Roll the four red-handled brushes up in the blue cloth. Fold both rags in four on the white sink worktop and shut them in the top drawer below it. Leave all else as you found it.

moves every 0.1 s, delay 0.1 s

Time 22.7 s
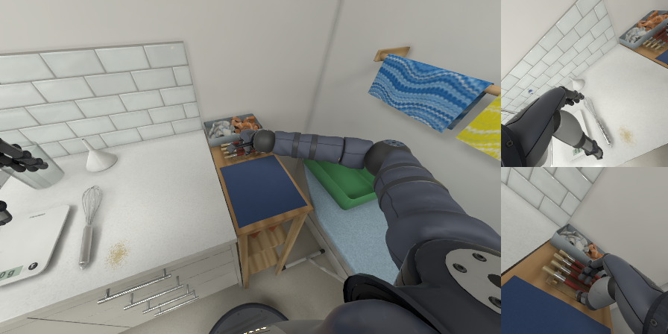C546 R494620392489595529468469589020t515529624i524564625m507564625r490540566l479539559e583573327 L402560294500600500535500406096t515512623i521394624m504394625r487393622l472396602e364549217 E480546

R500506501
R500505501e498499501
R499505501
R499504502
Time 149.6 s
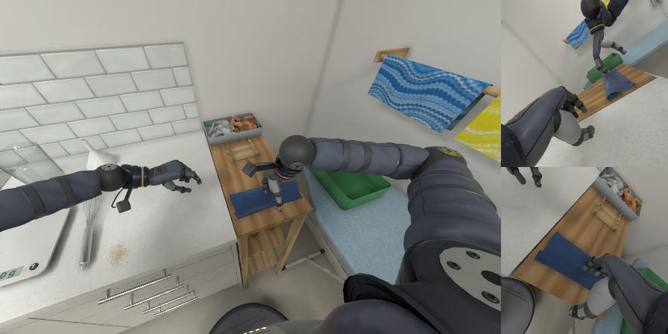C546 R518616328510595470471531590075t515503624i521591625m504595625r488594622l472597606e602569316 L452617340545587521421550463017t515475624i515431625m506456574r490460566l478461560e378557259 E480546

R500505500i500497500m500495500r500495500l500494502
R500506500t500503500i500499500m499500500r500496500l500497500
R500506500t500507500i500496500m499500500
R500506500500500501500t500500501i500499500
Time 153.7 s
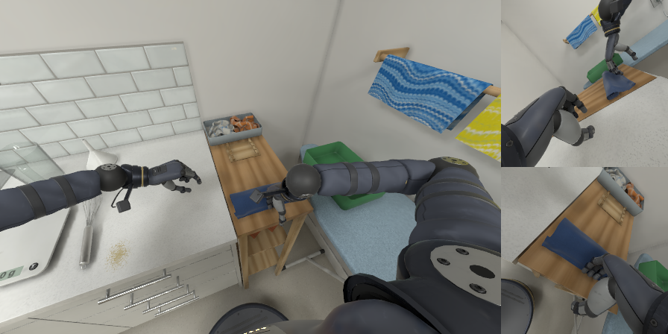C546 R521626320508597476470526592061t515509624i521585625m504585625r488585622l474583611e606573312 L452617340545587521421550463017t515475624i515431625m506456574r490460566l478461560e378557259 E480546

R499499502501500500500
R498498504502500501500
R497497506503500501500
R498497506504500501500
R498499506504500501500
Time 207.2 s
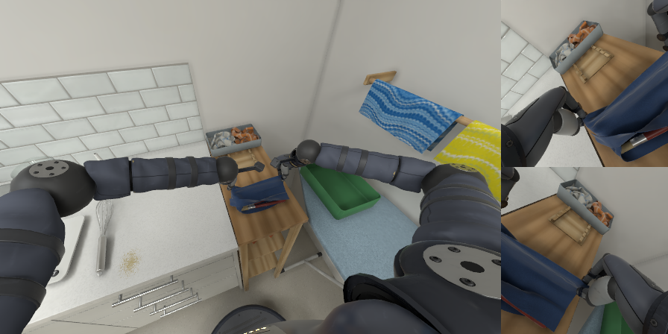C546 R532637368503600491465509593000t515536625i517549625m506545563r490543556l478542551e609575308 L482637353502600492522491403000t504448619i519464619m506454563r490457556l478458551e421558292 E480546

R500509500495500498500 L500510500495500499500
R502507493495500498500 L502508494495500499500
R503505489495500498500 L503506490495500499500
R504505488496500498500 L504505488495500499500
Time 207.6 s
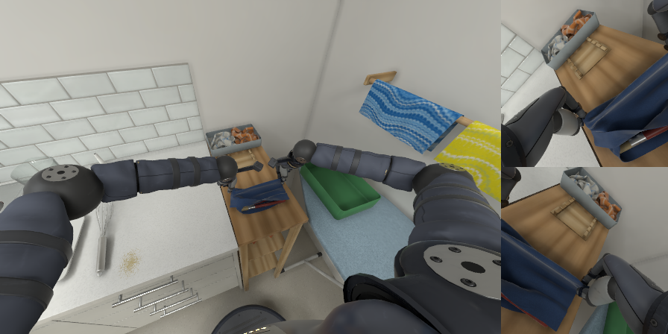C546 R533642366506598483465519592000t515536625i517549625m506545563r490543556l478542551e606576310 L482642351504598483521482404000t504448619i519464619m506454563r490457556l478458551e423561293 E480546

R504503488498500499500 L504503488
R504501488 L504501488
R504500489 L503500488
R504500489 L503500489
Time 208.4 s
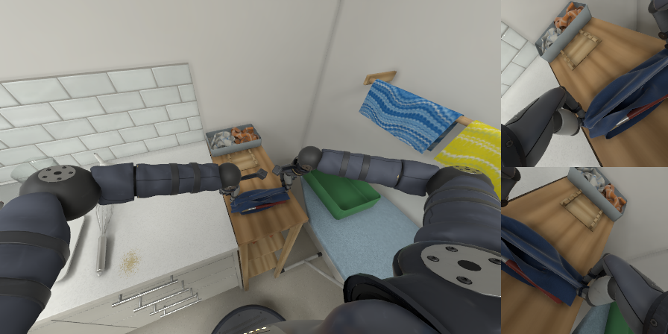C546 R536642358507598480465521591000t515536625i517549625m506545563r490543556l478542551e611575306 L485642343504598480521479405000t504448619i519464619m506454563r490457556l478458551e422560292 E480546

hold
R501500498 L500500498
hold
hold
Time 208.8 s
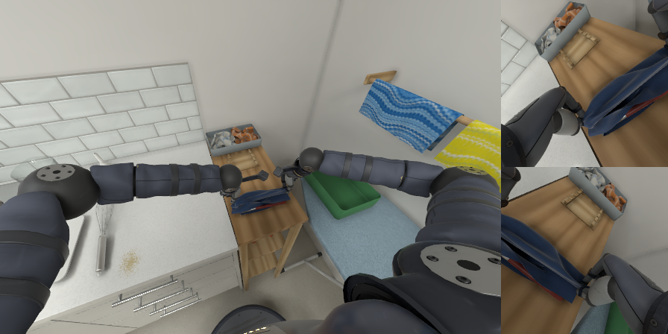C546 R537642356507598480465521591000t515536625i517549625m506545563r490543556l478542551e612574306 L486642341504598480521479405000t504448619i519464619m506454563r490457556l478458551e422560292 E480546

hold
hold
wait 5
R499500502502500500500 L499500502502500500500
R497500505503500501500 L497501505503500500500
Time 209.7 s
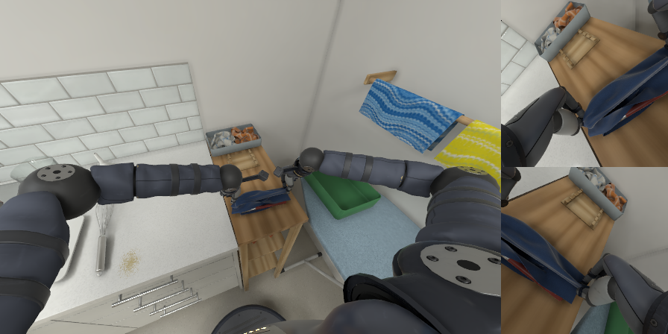C546 R537642356507598480465521591000t515536625i517549625m506545563r490543556l478542551e612574305 L486642341504598479521479405000t504448619i519464619m506454563r490457556l478458551e422560292 E480546

R497500507504500501500e499498502 L496501507504500501500
R497500509504500502500 L497501509505499501500
R497501510505500502500 L497500510505500501500
R496502511506500502500 L496501510505500501500
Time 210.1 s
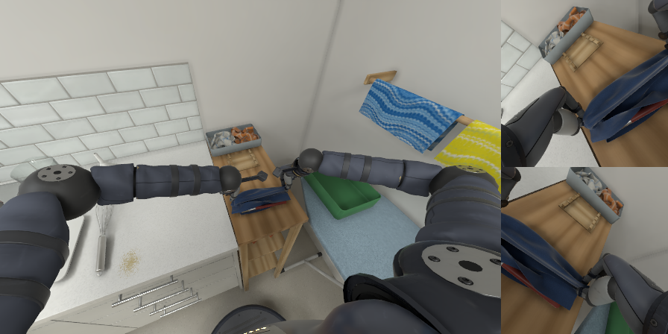C546 R535642360505599485465516592000t515536625i517549625m506545563r490543556l478542551e611574306 L485642344503599485522485404000t504448619i519464619m506454563r490457556l478458551e422560292 E480546

R496501511506500502500 L496501510506500501500
R496500511505500502500 L496501510506500501500
R496500510505500502500 L496501510506500501500i504518487
R496501509505500502500 L496501509505500501500
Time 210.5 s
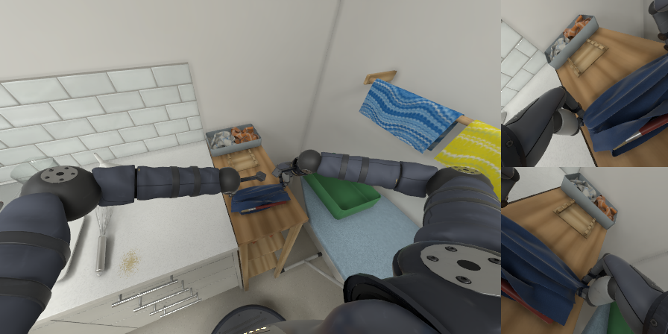C546 R534643365503600493465507593000t515536625i517549625m506545563r490543556l478542551e610575306 L483643349502600493522493403000t504448619i519464619m506454563r490457556l478458551e422561292 E480546

R497501507504500501500 L497501508504499501500
R498501506504500501500 L498500506504499501500
R499500504 L499500503
hold
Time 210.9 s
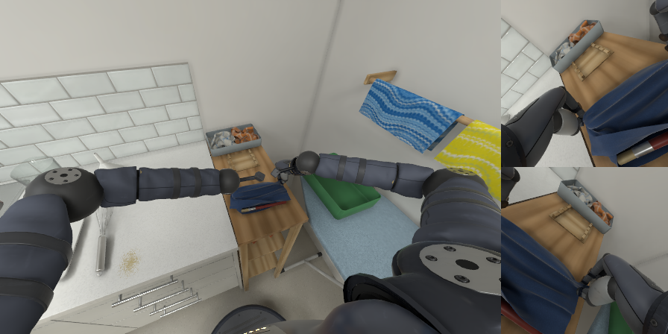C546 R532643368500600500464500593000t515536625i517549625m506545563r490543556l478542551e610577307 L482643353500600500523500403000t504448619i519464619m506454563r490457556l478458551e422562292 E480546

hold
hold
Rt504532485i506470483m500500501r500500501 Lt514481491i503514490m500501501r500501501
Rt502515494i502489494m500499505r501498503l501499503 Lt511499500i499496501m500500503r500501502l501502503
Rt500494499i498515501m500501507r500498505l501497505 Lt506521505i496473506m500504507r500501505l501502506
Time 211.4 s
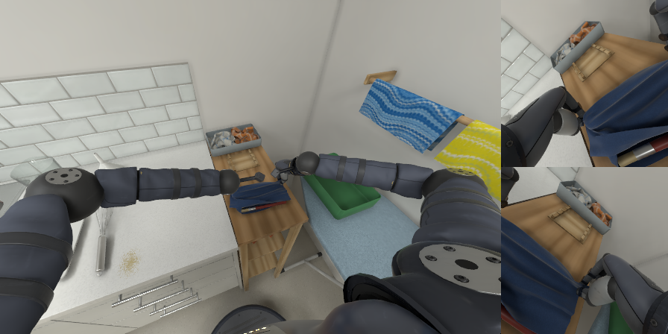C546 R532643369500600500464500593000t515536625i517549625m506545563r490542557l478542551e610577307 L482643353500600500523500403000t504448619i520464619m506454563r490457556l478458551e422562292 E480546

Rt500487500i498521501m500499509r500498508l500499504 Lt505528505i496466506m500502510r500502506l501502507
Rt500484501i498523500m500498505l500499503 L499500500t513531505i496463505r500501504
Rt500490501i499512500m500499504r500500504 Lt510518502m500500502l500501503
Rt500497500i500503500l500500502 L500500500t505505501i499495501m500500502r500500502
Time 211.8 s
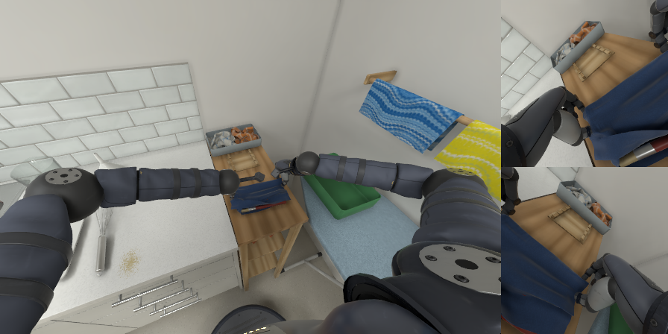C546 R532643369500600500464500593018t515524624i515571625m506543573r490540565l478539557e610577307 L481643353500600500523500403020t513477624i515428625m506457572r490459563l479461558e422562292 E480546

Rr500500501 Lt500498500i500503501e502496501
Ri500498500l501500502 Lr500500502
Li500503500r500500502
hold
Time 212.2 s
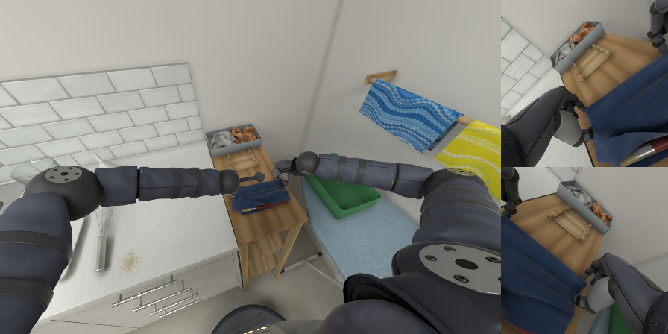C546 R532643369500600500464500593020t515522624i515571626m506544574r490540566l479539559e610577307 L482643353500600500523500403020t515478624i515429626m506457574r490459566l479461560e423561292 E480546

Lr500501501
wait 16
R500496500t500503499i500496499 L499496500t500499500i500503500
R500491500t500510498i501489498m500500498r500501498l500500499 L499491499t500490498i501511497m500500499r500500499l500500499
R500489500t500504499i500496499m500499500r500501500l500500501 L499489499t500497500i500504500m500500501r500499500l501500500
R500489498t501510498i501490498m500500498r500500498l500500499 L499489498t500493499i501508499m500499500
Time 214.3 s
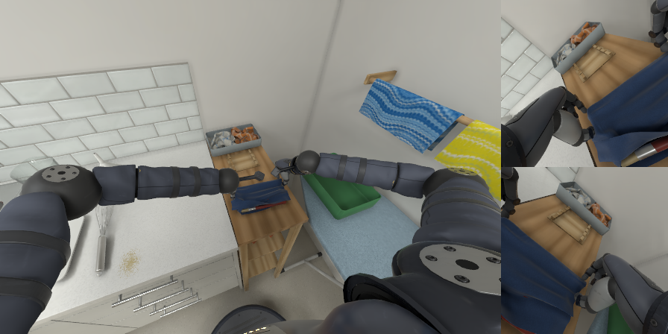C546 R532641369500600500464500593014t515526623i515567625m506544573r490540566l479539559e610576306 L481642353500600500523500403015t515475624i515433625m506457574r490460566l479461559e422560292 E480546

R501491496t500496501i499505501m500500501r500500501l500500501 L499491496500501500500t501485496i502516495m500500497r500500497l500499498
R502493494 L500493493500503500500t500501500i500497500m500500501r500501500l500499500
R504496490 L501496489500504500500i499491502m500500501r500500501l500500501
R505499486 L502498485500505500500t499509503
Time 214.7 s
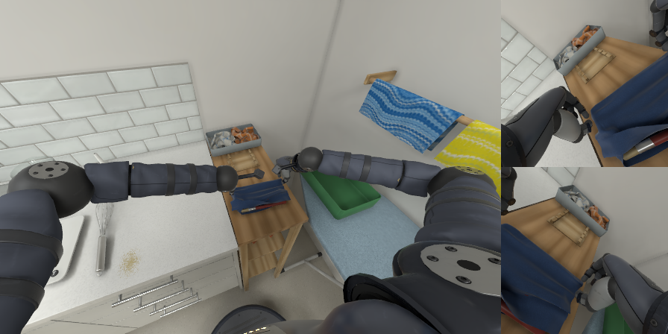C546 R533638367500600500464500593012t515528624i515566625m507543573r490540566l479539559e611574306 L481638351500600500521500402000t516464622i517445622m506457572r490460564l479460558e420558292 E480546

R506500484500501500500 L503500483499505500500
R506500483 L503500482499505500500e494495498
R506500483 L502500482500506500500
R506501483 L503500483500506500500
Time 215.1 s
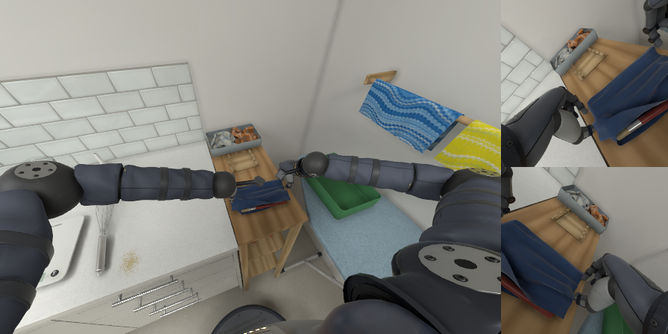C546 R535637361500600501465499594016t515525624i515568625m507544574r490541566l479539560e615572302 L482638345500600500514500401013t515473625i516434625m506456574r490460566l479461560e417556291 E480546

R505502485499501500500 L502502484500505500500
R504504488 L502504486500505500500
R503507492 L501508491
R502510496 L501510496
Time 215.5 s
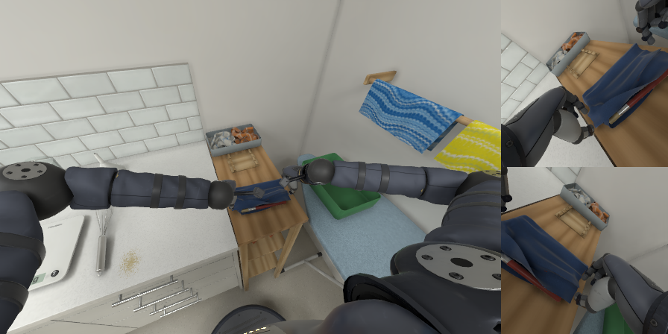C546 R537638355500600500466500594016t515525624i515569625m507544574r490541566l479539560e618571299 L483638338500600500506500400013t515473625i516434625m506456574r490460566l479461560e414556290 E480546

R501512499 L500512499
R500512500 L500512500
R499511500 L500511500e499515498
R499510499 L500509499e497515497
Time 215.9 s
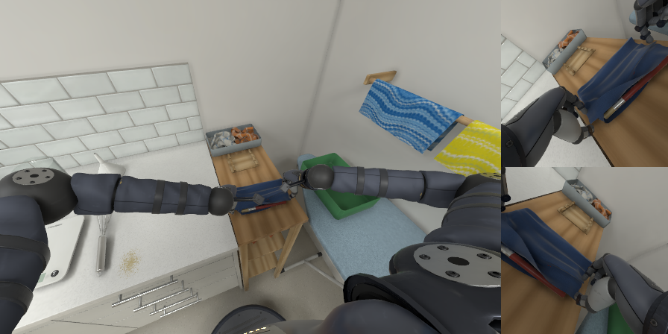C546 R538644354500600500466500594016t515525624i515569625m507544574r490541566l479539560e617573299 L483644337500600500505500400013t515473625i516434625m506456574r490460566l479461560e414562289 E480546

L500505500e498509498
R500501500 Le499504499
L500500500
hold
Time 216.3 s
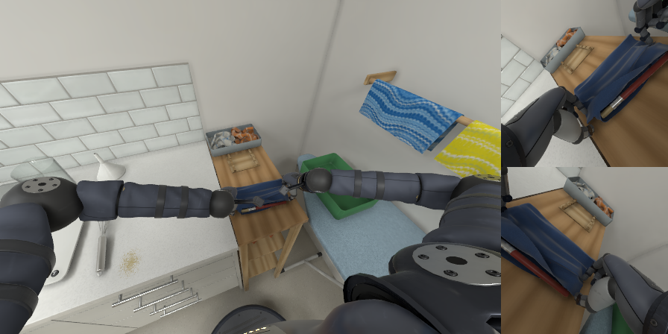C546 R538646353500600500466500594016t515525624i515569625m507544574r490541566l479539560e617573299 L484646337500600500505500400013t515473625i516434625m506456574r490460566l479461560e414564289 E480546

R500500500
R500501500 L499502500
L500503500
R500501500 L500503500
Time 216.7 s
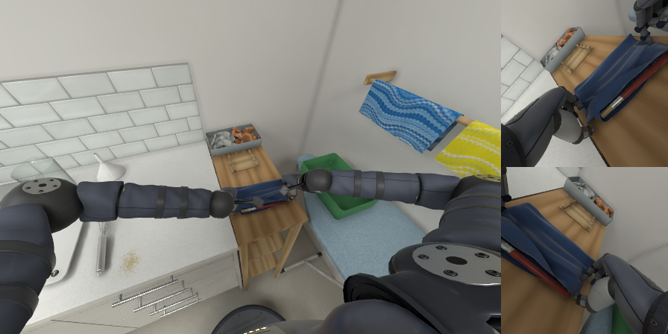C546 R538646354500600500466500594016t515525624i515569625m507544574r490541566l479539560e617573299 L483646337500600500505500400013t515473625i516434625m506456574r490460566l479461560e414565289 E480546

R500502500 L500503499
Li499499500
R500501500
R500502500
hold
Lt501501499
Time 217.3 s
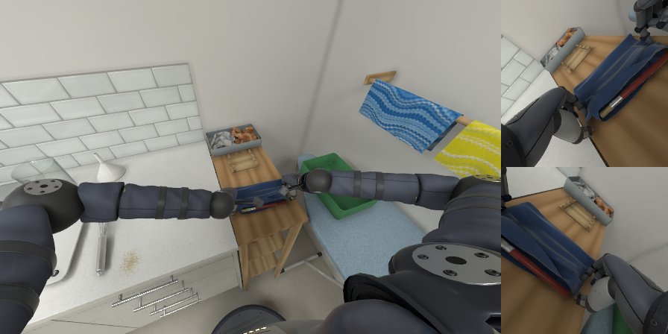C546 R538647354500600500466500594016t515525624i515568625m507544574r490541566l479539560e617574299 L484646337500600501505501400012t515473625i515434625m507456574r490460566l479461560e414565289 E480546

R500502500 Li500499500
Li500499501
L499503500
Rt500504500i500497500 Lt500497501i500502501
R500503500i500496500 Li500505500
Rt500504500 L500504499t500496501i501506500
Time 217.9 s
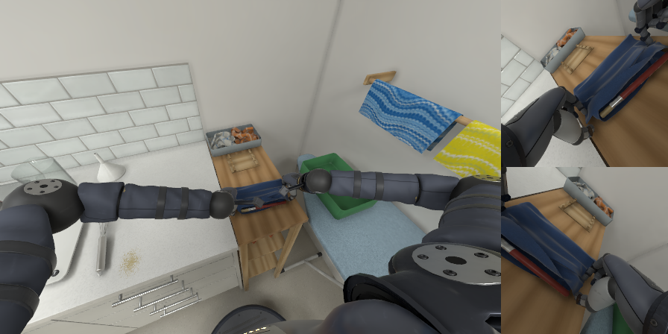C546 R538647354500600500466500594014t515527624i515568625m507544574r490541566l479539560e617574299 L483646337500600501505501400012t516472624i515435626m507456574r490460566l479461560e414565289 E480546

Rt500503500i501495500 Lt500495500i501507500
Rt500503500 L500503498t500494500i501507500
Rt500503500i501495500 Lt500494499i501507499
Rt500503500i500495500 Lt499494499i501508499
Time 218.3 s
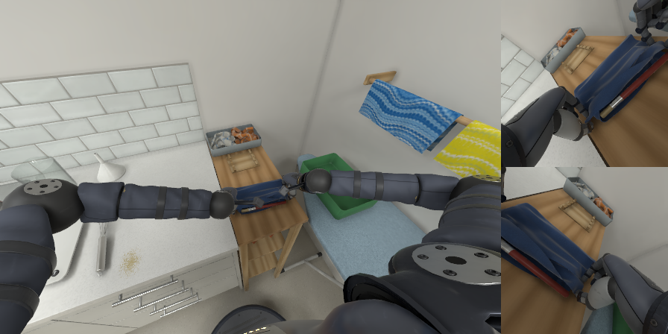C546 R538647354500600501466499594008t515531624i515564625m507543574r490541566l479539560e617574299 L484646337500600501505501400002t516466625i516441626m506456574r490460566l479461560e414565289 E480546

Rt500503500i500495500 Li501506500
Rt500503501i501494500 L500504499t500496500i501505499
Rt500503501i501493500 Lt500497500i501506498
Rt500504500i501493500 Lt500496500i500501499
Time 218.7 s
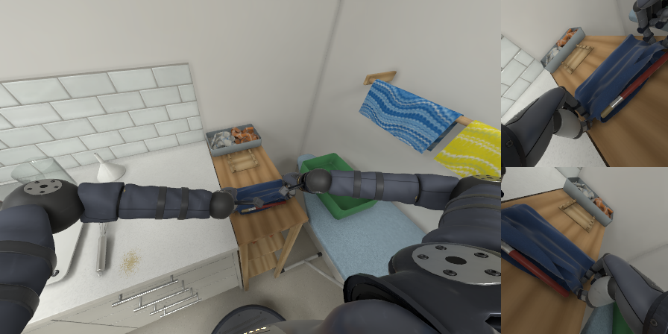C546 R538646354500600501466499594001t515535625i516559626m507543574r490541566l479539560e617574299 L484646337500600501505501400000t515462625i517447626m506456574r490460566l479461560e414566289 E480546

Rt500506499i501492499 Lt500495500
R500503499t499506499i501492498 Lt500494500
Ri501493498 Lt500493499i500499500
Rt500504500 Lt501493499
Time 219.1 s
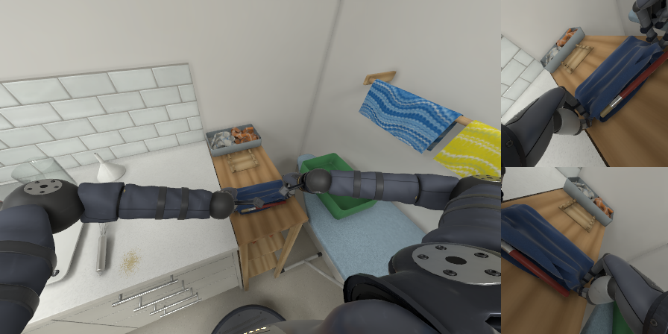C546 R538646354500600500466500594000t515539625i516554626m506543574r490541566l479539560e617574300 L484646337500600501505501400000t514460625i516446626m506456574r490460566l479461560e414565289 E480546

R500503500t500506500i500498500 Lt502486494i502513495m500500499r500500499l500500499
L499503501t504474487i505525488m500500497r500500497l500500497
Rt502514495i503485495m500500499r500500499l500500499 Lt505464480i507535480l501500497
Rt503527488i505471487m500500497r500500497l501500497 Lm500500497r500500497
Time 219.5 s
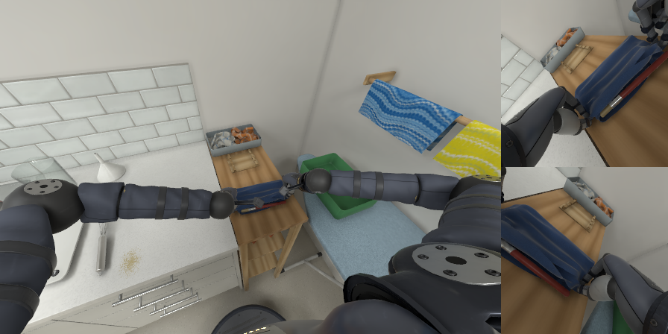C546 R538646354500600500466500594000t515540626i516555626m506543574r490541566l479539560e617574300 L484646337500600500505500400000t515459625i516446625m506456572r490460564l479461558e414566289 E480546

Rt505537479i508462478 L500504500i507533481m500500497r500500497l501499497
R500503500t505537480m500500497r500500497l501501497 Lm500500497
Rm500500497r500500497 L500504499m500500497r500500497l500500498
Rt505537480m500500497r500500497l500500498 Lm500500497r500500497l500500498
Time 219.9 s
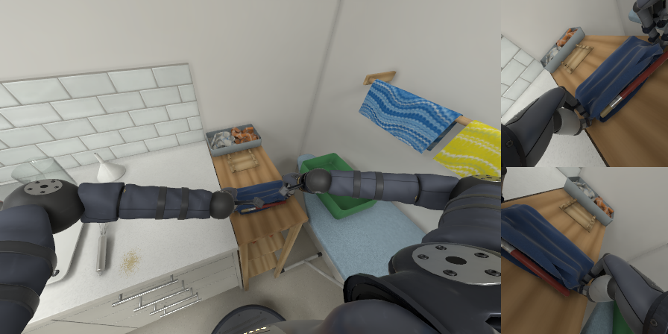C546 R538647354500600500466500594000t515541625i516553626m507544569r490541562l479540556e617574300 L484646337500600501505501400000t515459625i516446625m507456568r491460560l479460554e414566289 E480546

Rm500500497r500500497l500500498 Lm500500497l500500498
Rm500500497l500500498 L499504498m500500497r499499498l500499498
Rm500500497r500501497l500501498 Lr499499498
Rm500500497l500501498 L500503498m500499498l500499499
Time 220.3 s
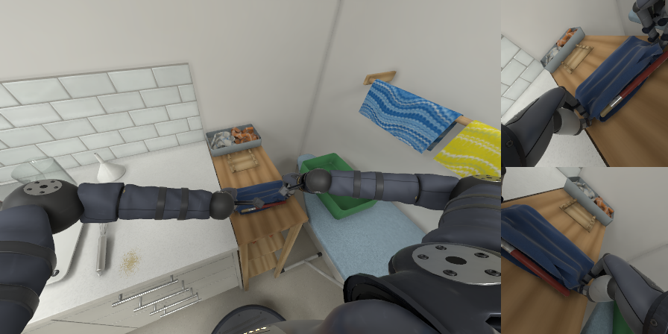C546 R538647354500600500466500594000t515541625i516553626m507544566r490540559l479540553e617574300 L484646337500600501505501400000t515459625i516446625m507456565r490459558l479460552e414566289 E480546

Rm500501498l500501498 L500504498r500499499l500499499
Rm500501498r499501498 L500504498
Rl500501499 L500504498r500498499
Rr500501499 L500504498
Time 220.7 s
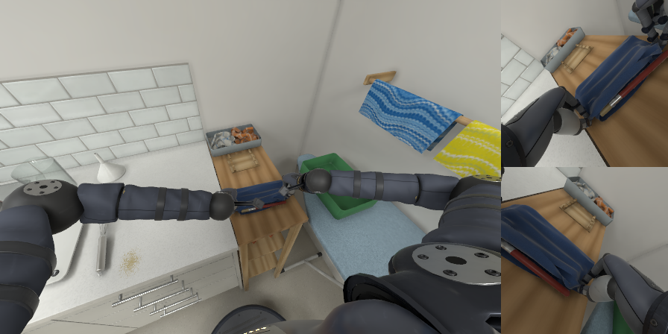C546 R538647354500600500466500594000t515541625i516553626m507545563r490542556l478542551e617574300 L484646336500600501505501400000t515459625i516446625m507455563r490457556l478458551e414566289 E480546

Rr500501499
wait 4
R501501501 L500501498
R501499501 L500499498
R500496501 L500497500
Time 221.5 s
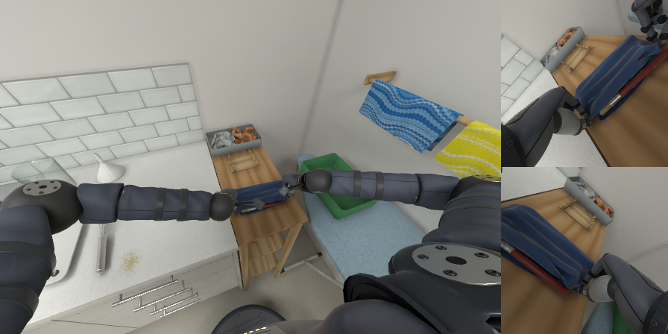C546 R538646354500600500466500594000t515541625i516553626m507545563r490543556l478542551e617574299 L484646335500600500505500400000t515459625i516446625m507455563r490457556l478458551e414566289 E480546

R500494500 L500495500
R500494499 L500493500
R500494499 L499493500499500500500
R500494500 L499494500
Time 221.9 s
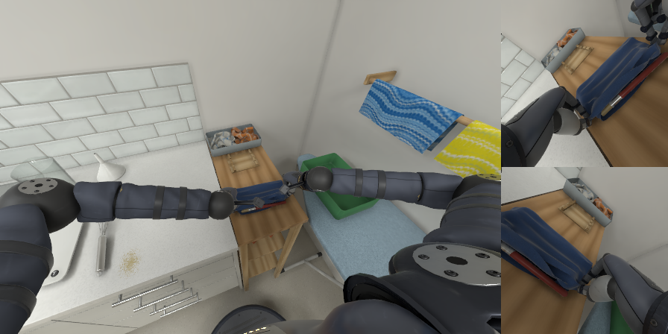C546 R538644353500600500466500594000t515541625i516553626m507545563r490543556l478542551e617573299 L484644335500600500505500400000t515459625i516446625m507455563r490457556l478458551e413565289 E480546

R500494500 L500495500
R500494500 L500494500
R500495500 L500494500
R499497500
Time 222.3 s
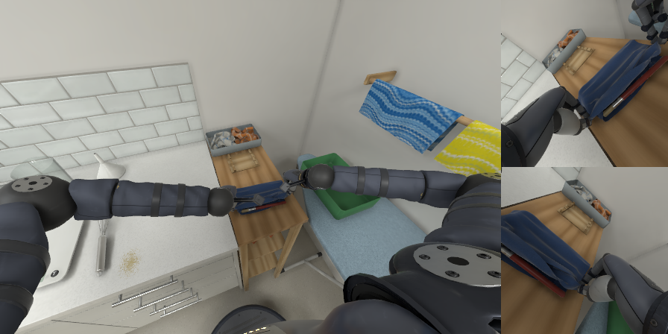C546 R538642353500600500466500594000t515541625i516553626m507545563r490543556l478542551e618572299 L483642335500600499505499400000t515459625i516446625m507455563r490457556l478458551e412563288 E480546

hold
hold
R500500500
R500499500501499500500 L500499500
R499494503501498501500 L499494502501498501500
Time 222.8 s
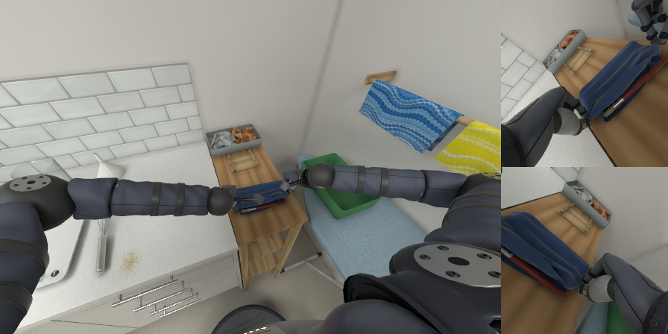C546 R538641354500600500466500594000t515541625i516553626m507545563r490543556l478542551e618572299 L483641335500600499505499400000t515459625i516446625m507455563r490457556l478458551e412562288 E480546

R498490506501496501500 L498489505502495501500
R498487508502495501500 L498487506502494500500
R498486509502495501500 L498486507502493500500e502490502
R497485510502494501500 L497484509503492501500
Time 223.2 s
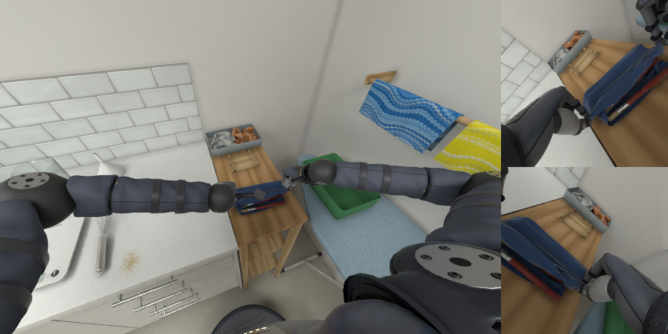C546 R537637356499600502461498592000t515541625i516553626m507545563r490543556l478542551e618570299 L483637337500600501510501401000t515459625i516446625m507455563r490457556l478458551e413561289 E480546

R496484511503494501500 L496483510503493501500
R496485513503495502500 L495485513504495501500
R494485517504497502500 L494486517505498501500
R492487520505499502500 L493488519505499501500
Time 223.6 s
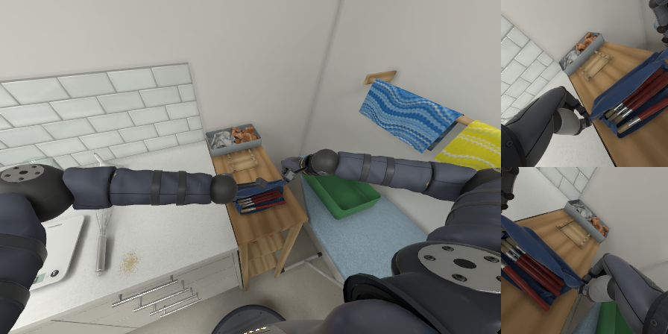C546 R535630362496600506453493588000t514541625i516553626m507545563r490543556l478542551e618568300 L481630343498600507520507402000t514459625i516446625m507455563r490457556l478458551e414557290 E480546

R492488521505500502500 L492489520505500501500
R493489521505500503500 L492489521506500501500e499492500
R493490521505500503500e493502508 L492490522506500501500
R492495521505500503500 L493496521506500501500
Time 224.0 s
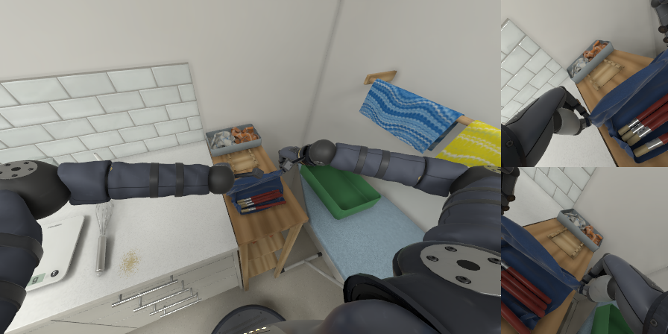C546 R532624371493599513453485587000t514541625i516553626m507545563r490543556l478542551e615570303 L478624352496599515520515403000t514459625i516446625m507455563r490457556l478458551e414553290 E480546

R492500521506500503500 L493501520506500501500
R493506519506500503500 L493506518506500501500
R494506518505500502500 L493506518506500501500
R494506516504500502500 L494506516505500501500
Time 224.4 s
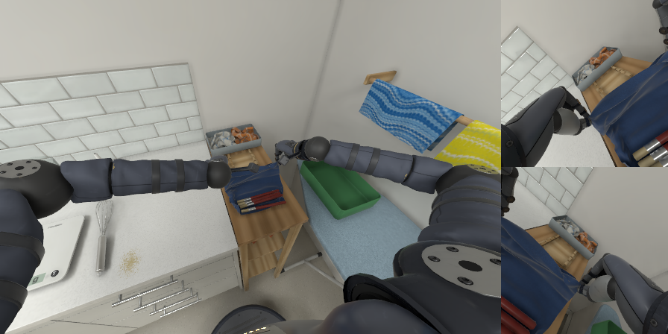C546 R528625380489597521454476586000t514541625i516553626m507545563r490543556l478542551e612574306 L474626361495597523520524405000t514459625i516446625m507455563r490457556l478458551e415557290 E480546

R494505515504500502500 L495505514504500501500
R495505514504501502500 L495505513504500501500
R496504512504500502500 L495505512504500501500
R498503507 L497503507
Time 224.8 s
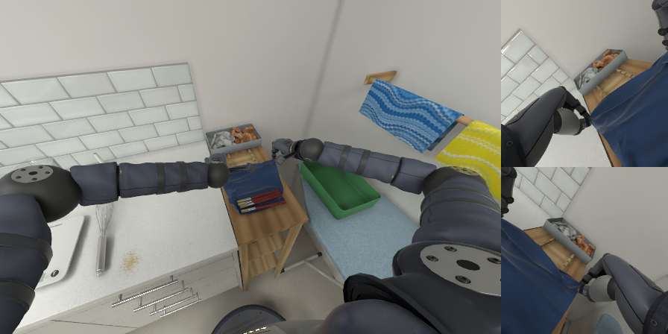C546 R526627386486596526455471585000t514541625i516553626m507545563r490543556l478542551e609576307 L472627367493596528520529406000t514459625i516446625m507455563r490457556l478458551e416559290 E480546

R499501502501500501500
hold
hold
hold
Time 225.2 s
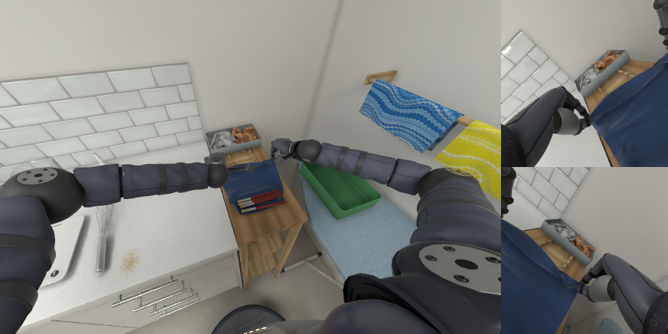C546 R525628388485595527455469584000t514541625i516553626m507545563r490543556l478542551e608578308 L472628369493595530519531407000t514459625i516446625m507455563r490457556l478458551e416560290 E480546

hold
R499503504 L498504504
R498507507 L496507507501500500500
R496509510501500500500 L496509510e504504501
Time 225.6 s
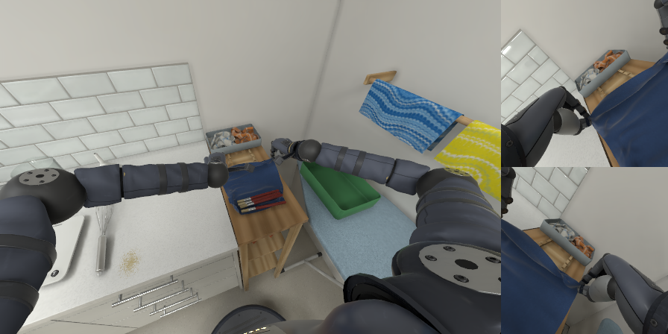C546 R525629389485595528455469584000t514541625i516553626m507545563r490543556l478542551e608578308 L471629370493595530520531407000t514459625i516446625m507455563r490457556l478458551e416560291 E480546

R496511512 L496510511501500499500e503504500
R496512513 L495512513e504508500
R495513513 L494514513501500500500e505510500
R495514513499501499500 L494514513500500500500e507509501
